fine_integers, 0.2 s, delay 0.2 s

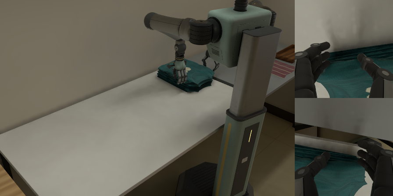R 503 -287 83, 0 -1 -100, -88 -47 0, 59, tips 0 -40 145, 23 38 146, 0 37 147, -23 38 147. L 451 51 87, 0 -1 -100, 100 -8 0, 60, tips 0 40 146, 23 -38 147, 0 -38 147, -23 -38 147. Base. Camera -1066 1262 1064, 73 -46 -51, -52 -85 2
50267,-28663,8292,26833,-16157,159,5939,0,-3961,14460,2303,3755,14641,0,3747,14665,-2303,3800,14658,45144,5082,8708,23079,21208,-175,5966,0,3951,14552,2303,-3778,14677,0,-3785,14685,-2303,-3832,14663,0,0,0

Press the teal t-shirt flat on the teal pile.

50243,-27810,8069,26841,-16157,174,5990,0,-4008,14464,2303,3774,14639,0,3771,14663,-2303,3699,14655,45444,4316,8496,23071,21205,-156,5938,0,3943,14561,2303,-3676,14674,0,-3683,14683,-2303,-3817,14742,15,1,1
